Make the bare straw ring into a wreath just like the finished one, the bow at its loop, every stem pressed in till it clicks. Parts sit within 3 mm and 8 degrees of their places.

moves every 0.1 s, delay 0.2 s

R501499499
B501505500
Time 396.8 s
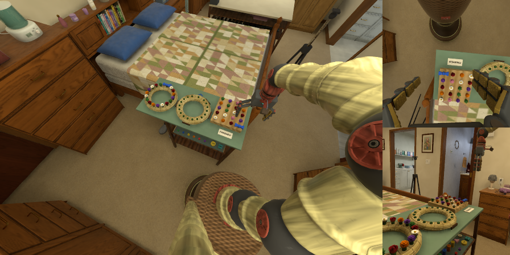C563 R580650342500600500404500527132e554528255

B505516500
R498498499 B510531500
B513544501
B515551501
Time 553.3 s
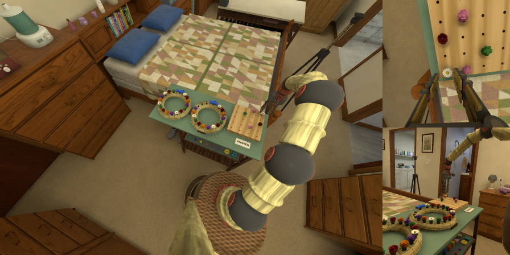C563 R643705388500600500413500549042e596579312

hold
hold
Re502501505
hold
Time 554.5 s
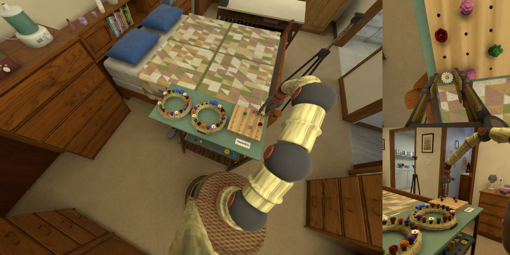C563 R643714387500600500413500549042e597583315

R499499499500500500483
hold
hold
hold
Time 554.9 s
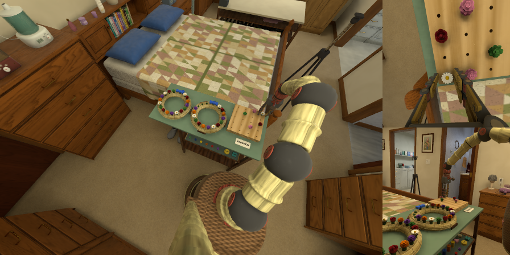C563 R643714388500600500413500549042e597583315

hold
hold
hold
R499498499500500500493
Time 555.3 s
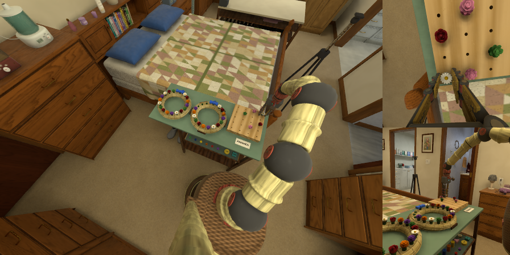C563 R643714388500600500413500549029e597583315

R499495499500500500504
R499491499
R499484499
R499476499
R496471500
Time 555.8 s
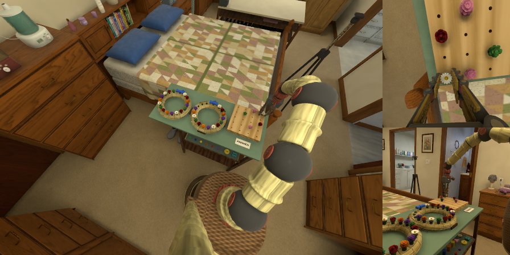C563 R643713387500600500413500549029e597582314

R491470501
R482474502500501500500
R471479504
R459487506500502500500
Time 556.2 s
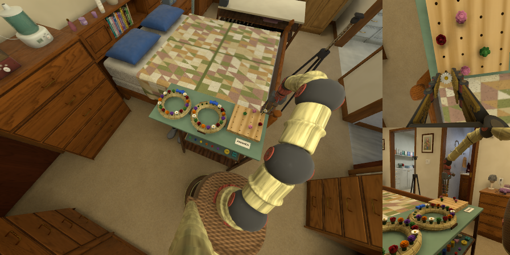C563 R640701388500600500413500549029e593574311

R449493508500502500500
R444496508500502500500
R442497508500502500500
R443497508500503500500
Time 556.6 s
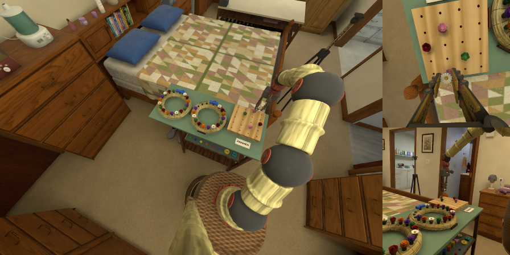C563 R623697391500600500414500552029e582569312

R444497508500503501500
R444498507500502501500
R444498508500502501500
R444498508500503501500
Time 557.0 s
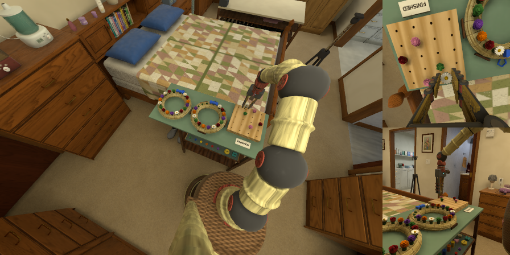C563 R599697395501600500416501555029e571566313

R445498508500503501500
R445497508500502501500
R445497508500502501500
R445497507500502501500
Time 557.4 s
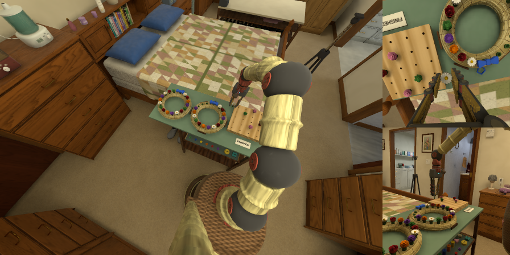C563 R575696399501600500419501558029e559565315

R445497507500502500500
R445497508501503500500
R445497509501503501500
R445498508500502501500
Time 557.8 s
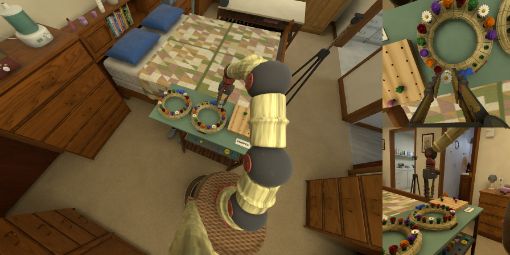C563 R552696403501600499420501561029e548566317

R445498508500502501500
R450498507500502501500
R459496506501502501500
R471498503
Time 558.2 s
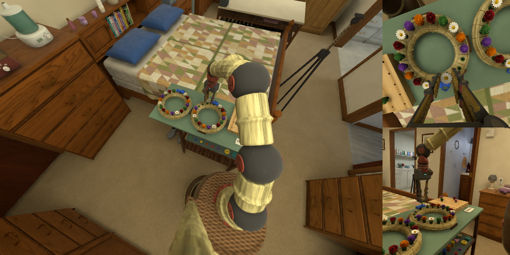C563 R528696408501600499423501563029e537570319

R482501502
R490505500500501501500
R497507499
R500505499
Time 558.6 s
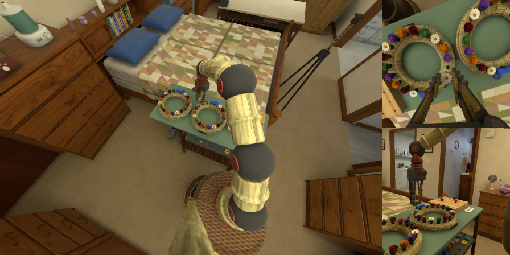C563 R517696410500600500424500564029e533572321

hold
hold
hold
R501507498
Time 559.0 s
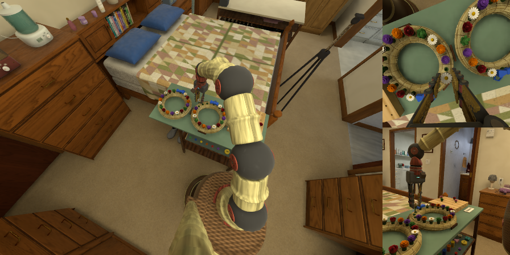C563 R516698410500600500424500565029e532573321

R500517499
R500521499
R500518499
R501515498
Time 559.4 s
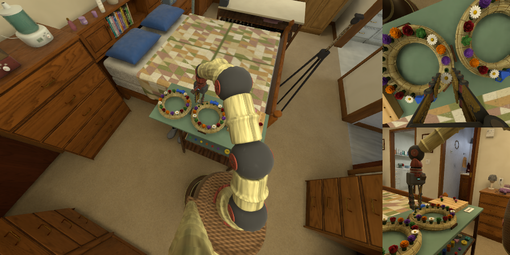C563 R516703410500600499424500565029e532576323

R501515498
R500514499
R500512499
R501505499
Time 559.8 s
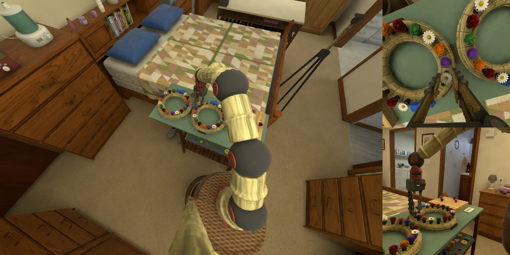C563 R516711410500600500424500565029e531580325

R501501498
hold
hold
R501500498
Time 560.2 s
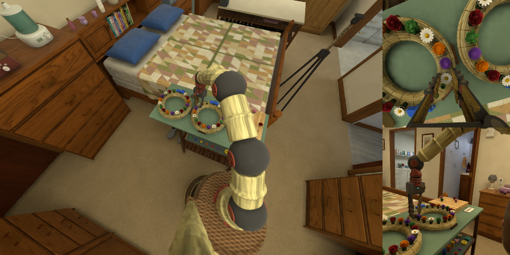C563 R516713410500600500424500565029e531581326

R501499498500500500513
hold
R501498498
hold
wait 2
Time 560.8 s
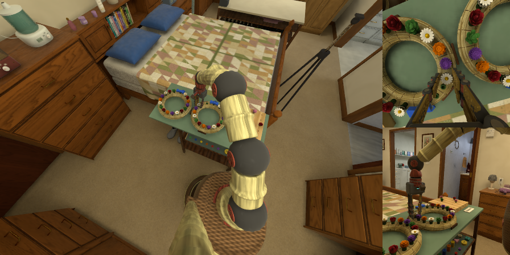C563 R516713410500600500424500565038e531581326

hold
R500493499
R500488499
R501480499
R502476498
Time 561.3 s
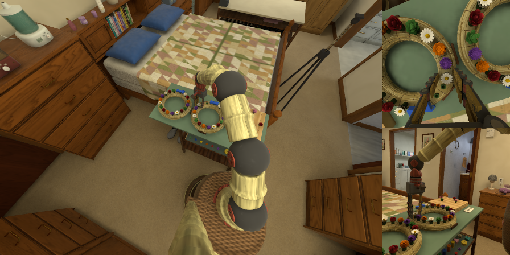C563 R516712410500600500424500565042e531580325

R506476497
R511481495
R522487491
R532494487
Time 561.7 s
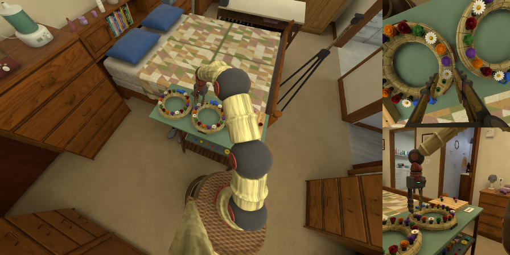C563 R517704409500600500424500565042e533574322

R543497482
R549498480500499500500
R552498479
R552499479
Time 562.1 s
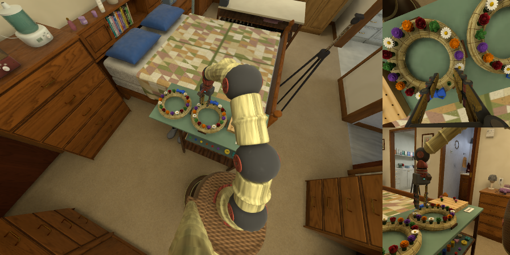C563 R532702403500600500424500565042e542568318

R552499479
R552498479
R552499479
R552498480
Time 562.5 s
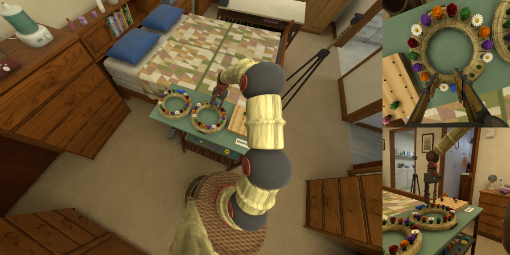C563 R553702395499600500423499564042e552564313

R552499479
R552499479
R552499479
R552498480
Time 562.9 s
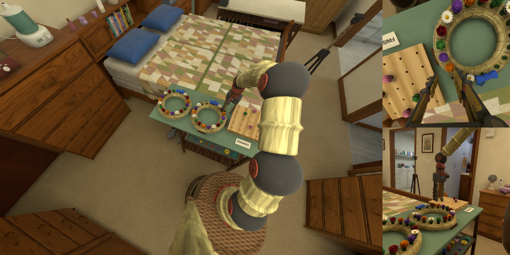C563 R572702388499600500423499564042e560562310

R552498480
R552499479500499499500
R552499479
R551499479
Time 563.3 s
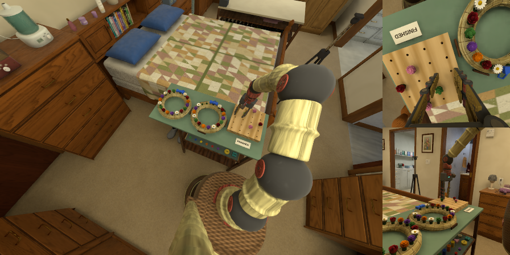C563 R594702379499600500423500564042e571561306

R551499480
R550499480
R543499483
R534499487
